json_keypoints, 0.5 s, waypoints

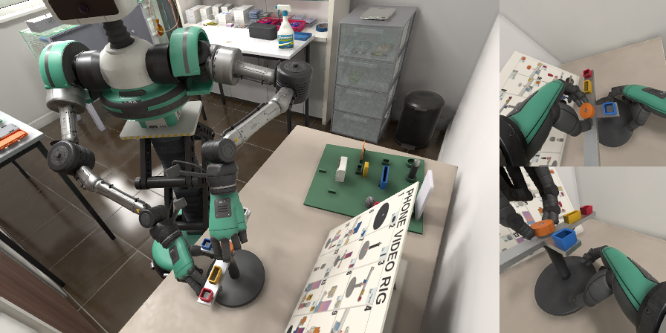R 528 277 30, -2 72 -69, 99 11 9, 72, tips 16 4 124, 24 90 126, 6 91 125, -10 40 66, -21 39 60. L 525 325 154, 0 -1 -100, -99 -11 0, 32, tips 15 -22 124, 24 -69 126, 6 -70 125, -10 -40 66, -22 -39 59. Base. Camera 869 474 721, -72 -14 -68, -7 99 -12
{"right": {"points": [529.5, 190.8, 113.3, 482.1, 272.2, 26.0, 573.1, 282.1, 34.1], "thumb": [16.0, 3.5, 124.0], "index": [23.6, 90.3, 125.5], "middle": [5.9, 90.6, 125.2], "ring": [-9.8, 40.1, 66.1], "little": [-21.4, 39.3, 59.6]}, "left": {"points": [524.5, 325.5, 274.5, 498.8, 321.8, 154.4, 550.9, 327.7, 154.5], "thumb": [14.7, -22.1, 124.1], "index": [24.1, -69.3, 125.9], "middle": [6.4, -69.7, 125.3], "ring": [-9.7, -39.9, 65.9], "little": [-21.6, -39.0, 59.1]}, "base": [0.0, 0.0, 0.000]}

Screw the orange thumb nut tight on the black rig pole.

{"right": {"points": [528.6, 190.7, 107.3, 481.3, 271.4, 18.6, 574.3, 281.5, 28.0], "thumb": [4.0, 1.6, 123.0], "index": [23.6, 90.5, 125.5], "middle": [5.8, 90.8, 125.2], "ring": [-9.5, 40.2, 65.7], "little": [-20.7, 39.3, 58.8]}, "left": {"points": [525.5, 325.7, 272.8, 509.9, 325.1, 152.8, 541.7, 324.8, 152.9], "thumb": [17.6, -53.4, 113.7], "index": [21.7, -49.7, 120.3], "middle": [5.5, -52.4, 119.2], "ring": [-9.8, -40.4, 63.4], "little": [-20.6, -39.0, 57.1]}, "base": [-0.1, 0.0, 0.000]}
